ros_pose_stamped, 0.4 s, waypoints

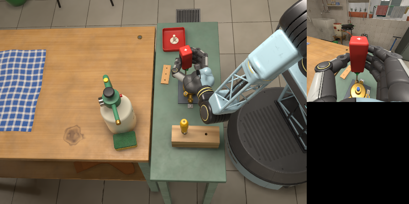R 528 -197 220, 1 -98 -22, -100 -1 -1, 36, tips 0 -30 174, 30 29 178, 0 29 178, -30 29 178. Camera 786 477 1315, -6 -44 -89, -95 31 -9
pose: {position: {x: 0.5275, y: -0.1972, z: 0.2200}, orientation: {x: 0.551, y: -0.553, z: 0.446, w: 0.438}}
gripper: {position: 0.0359}
thumb: {thumb_x: 0.0000, thumb_y: -0.0299, thumb_z: 0.1745}
index: {index_x: 0.0303, index_y: 0.0290, index_z: 0.1778}
middle: {middle_x: 0.0000, middle_y: 0.0292, middle_z: 0.1782}
ring: {ring_x: -0.0303, ring_y: 0.0295, ring_z: 0.1784}

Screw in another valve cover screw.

pose: {position: {x: 0.5278, y: -0.1974, z: 0.2127}, orientation: {x: 0.554, y: -0.554, z: 0.443, w: 0.436}}
gripper: {position: 0.0206}
thumb: {thumb_x: 0.0000, thumb_y: -0.0049, thumb_z: 0.1651}
index: {index_x: 0.0303, index_y: 0.0143, index_z: 0.1733}
middle: {middle_x: 0.0000, middle_y: 0.0142, middle_z: 0.1742}
ring: {ring_x: -0.0303, ring_y: 0.0140, ring_z: 0.1739}
